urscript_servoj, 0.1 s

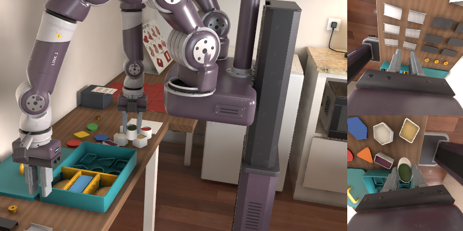R joints -25 28 54 102 3 -4 -81, 291 -82 102, 0 0 -100, -97 -22 0, 37. L joints 38 34 40 85 -1 21 -128, 360 424 147, -1 0 -100, 100 -1 -1, 24. Torso joints 826. Base. Camera -76 1163 669, 16 -92 -37, -98 -20 6
servoj([-0.4373, 0.4806, 0.9469, 1.7753, 0.0594, -0.0621, -1.4183]) # right
rq_move(155) # right
servoj([0.6612, 0.5928, 0.6970, 1.4832, -0.0176, 0.3727, -2.2270]) # left
rq_move(190) # left
set_torso([0.826])
set_base([0.000, 0.000, 0.0000])

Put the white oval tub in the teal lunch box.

servoj([-0.5618, 0.5530, 0.7723, 1.7629, 0.0013, 0.0634, -1.1734]) # right
rq_move(182) # right
servoj([0.6603, 0.5885, 0.7384, 1.4417, -0.0181, 0.3771, -2.2256]) # left
set_torso([0.831])
set_base([0.000, 0.000, -0.0001])
